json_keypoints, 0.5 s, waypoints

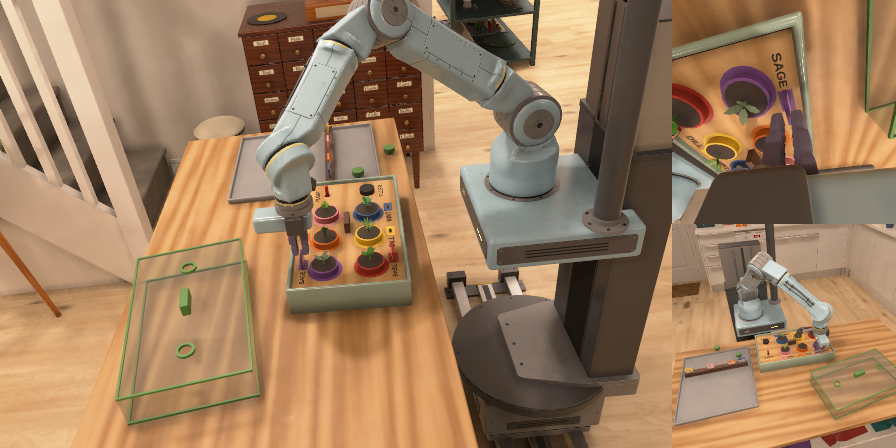R 555 284 94, 0 -1 -100, 100 -3 0, 8. Base. Camera 433 1175 760, 5 -82 -57, -99 2 -11
{"arm": {"points": [555.2, 284.7, 214.1, 540.8, 284.4, 94.2, 568.8, 283.6, 94.1]}, "base": [0.0, 0.0, 0.000]}

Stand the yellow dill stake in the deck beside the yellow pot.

{"arm": {"points": [548.2, 196.6, 242.8, 529.8, 196.4, 122.9, 565.8, 195.4, 122.8]}, "base": [0.0, 0.1, 0.000]}
